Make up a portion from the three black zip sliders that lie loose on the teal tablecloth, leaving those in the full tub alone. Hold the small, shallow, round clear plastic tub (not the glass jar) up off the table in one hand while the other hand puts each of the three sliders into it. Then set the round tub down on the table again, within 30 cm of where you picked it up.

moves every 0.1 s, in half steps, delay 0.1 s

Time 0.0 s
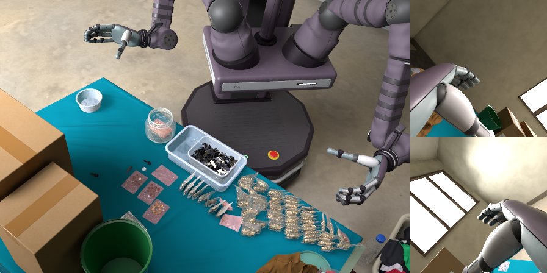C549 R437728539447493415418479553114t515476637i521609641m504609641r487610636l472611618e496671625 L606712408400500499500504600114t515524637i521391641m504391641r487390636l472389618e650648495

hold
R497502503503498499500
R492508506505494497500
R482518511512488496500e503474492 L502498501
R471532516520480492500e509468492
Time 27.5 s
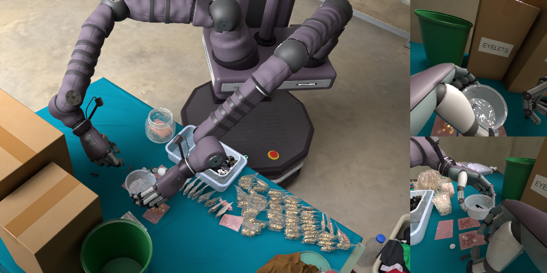C549 R457783463553583519541495409012t516522621i516562623m507535579r491532570l478531563e449697549 L478780436429564528536500593083t517507640i521408641m503410640r488413636l472410620e583691494

R494552511
R499528504
R501510503500498500500
hold
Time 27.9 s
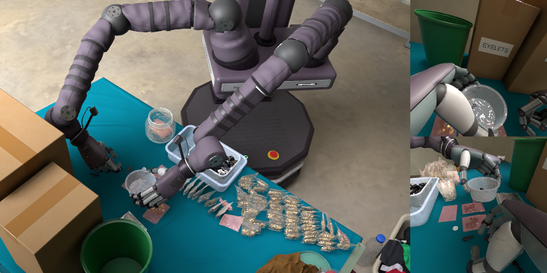C549 R455794466553581527546500411012t516522621i516562623m507535579r491532570l478531563e450705543 L478780436429564528536500593083t516507640i521408641m503410640r488413636l472410620e583691494

hold
hold
R512502502
R525510502
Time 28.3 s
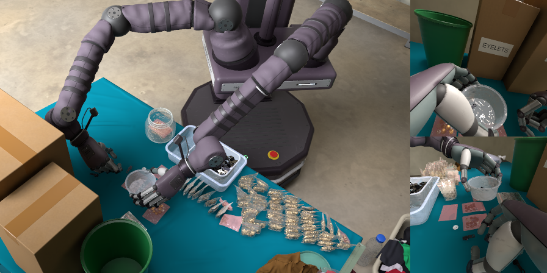C549 R455794466552581528547500412012t516522621i516562623m507535579r491532570l478531563e450705543 L478780436429564528536500593083t516507640i521408641m503410640r488413636l472410620e583691494

R539520503
R549528504
R547534503
R537536504 Lt499491501m501503500
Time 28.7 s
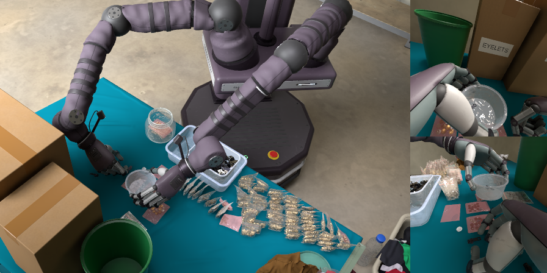C549 R462798467552581528547500412012t516522621i516562623m507535579r491532570l478531563e450706544 L478780436429564528536500593083t516507640i521408641m503410640r488413636l472410620e583691494

R523530501t500503500i500497499m500500499r500500499l500501499
R512522502t500504500i500495500m500500501r499500500l500501500
R506512500t501504500m500500501r500500501
R502506501t501503500i501495500r500500501l500500501
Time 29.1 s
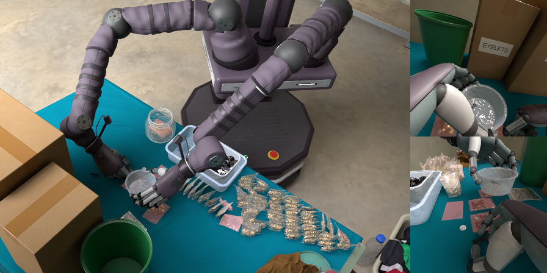C549 R465803467553580528547500412007t516525621i516559623m507535580r491532570l478532562e450709544 L478780436429564528536500593083t515507640i521408641m504410640r488413636l472410620e583691494

Ri501495500
Rt500502500i500495500
Rt500502500i500495500
Rt500503500i500495500
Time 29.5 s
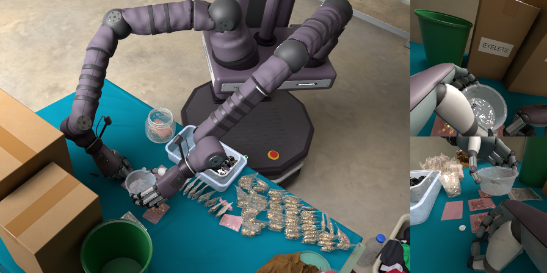C549 R466803466553581527547499412001t517528621i517554623m507535580r491532571l478532563e450709544 L478780436429564528536500593083t515507640i521408641m504410640r488413636l472410620e583691494

Rt500503500i500495500
Rt500499500i500501500
Rt500502499i501497498m500500499r500500499l500500499
Rt500505498i501494497m500500496r500500496l500500497
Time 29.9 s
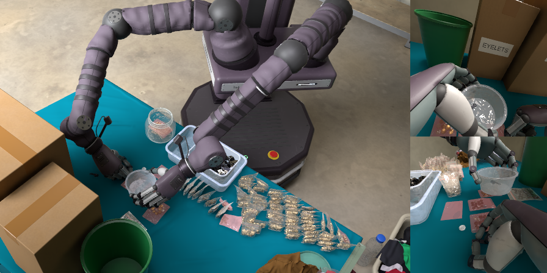C549 R465803467553581527547499412000t517529621i517551623m507535580r491532571l478532563e450709544 L478780436429564528536500593083t515507640i521408641m504410640r488413636l472410620e583691494

R501492503t500507498i501492497
R501480503m500500496r500500496l500500497
R501456503499502502500i501493497m500500496r500501496l500500497
R502430501495506503500t500505498i501495498m500500496
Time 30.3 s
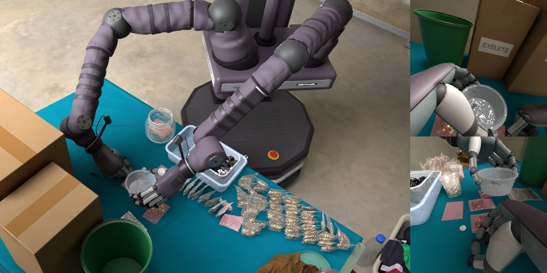C549 R466802467552581527547499412000t517529622i517551623m507535575r491532566l478532559e450709545 L478780436429564528536500593083t515507640i521408641m504410640r488413636l472410620e583691494

R504404495491510503500t500504498i501496498m500500496r500501497l500501497e494428538
R508388490486514504500m500500496r500501497l500501497
R515386473484518503500m500501498
R523392457484520503500r500501499l499501499
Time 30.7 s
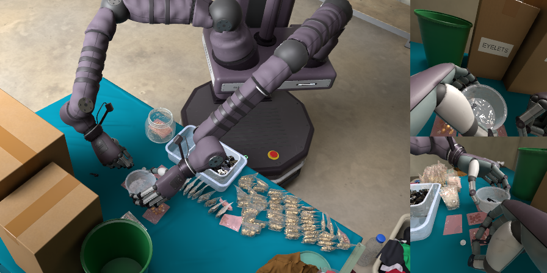C549 R466787465552583520541495409000t517529622i517551623m507535570r491534561l478533555e449698550 L478780436429564528536500593083t515507640i521408641m504410640r488413636l472410620e583691494

R534408438482522502500 Lt501491501
R540422420482522502500
R545438410482522502500
R548452402482520502500
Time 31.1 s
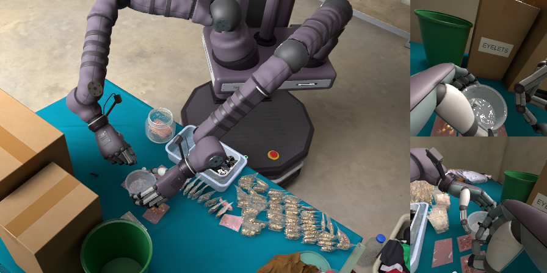C549 R471772453552585505530487405000t517529622i517551623m507536570r491535561l477534555e450687554 L478780436429564528536500593083t515507640i521408641m504410640r488413636l472410620e583691494

R549480405482520504500
R545512412482520504500t501505498i501495497m500501499r500500499l500500499
R534542436484518503500i501494497m500501498r500501498l500501498
R522562461487514502500t501506497i501493496m500501497
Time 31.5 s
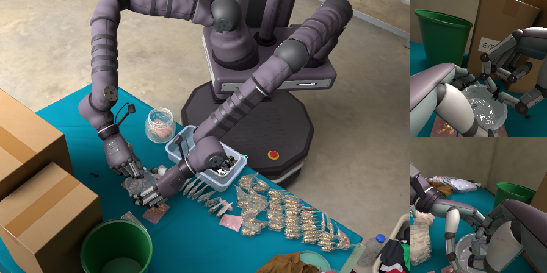C549 R479770437550586491520478404000t517529622i517551623m507536569r491535560l477534554e450685548 L478780436429564528536500593083t515507640i521408641m504410640r488413636l472410620e583691494

R510560482t500507497r500501498
R504548495l500501499
R503528499t500504498i501496498m500500499
R502512501499502502500m500500501r500500501
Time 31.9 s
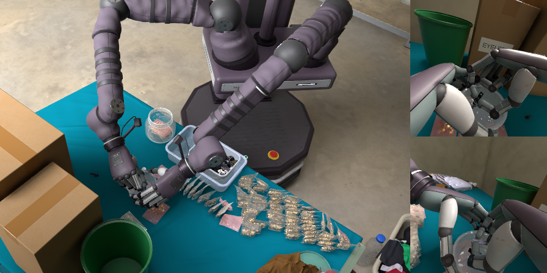C549 R481779433549586485515474405000t517529622i517551623m507537567r491536558l477535553e449692545 L478780436429564528536500593083t515507640i521408641m504410640r488413636l472410620e583691494

Rr500499502l500499501
Rm500499502l500499502
R501498503m500499502l500499502
hold
Rt499502499i500498499
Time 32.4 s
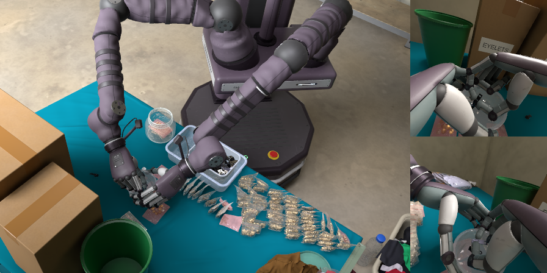C549 R481780433549586484515474405000t517529622i517551623m507536569r491535560l477535554e449693545 L478780436429564528536500593083t515507640i521408641m504410640r488413636l472410620e583691494

Rt500501500i500499500m500500499l500500499
R499488502t500498500i500502500
R499472502t500495501i500504500
R486454510503504499500
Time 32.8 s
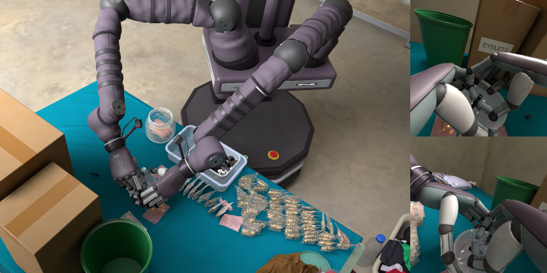C549 R481779433549586484515474405001t517528622i517552623m507536568r491535560l477534554e449693545 L478780436429564528536500593083t515507640i521408641m504410640r488413636l472410620e583691494

R459440526506510496500t500500499i500504500m500500504r500499504l500499503
R428442545511518493500t499497499i499507499m500499507r500498506l500498506
R404464560514520490500m499500508r500499507l501498507
R390490570514522490500m499499507r500499505l501499505
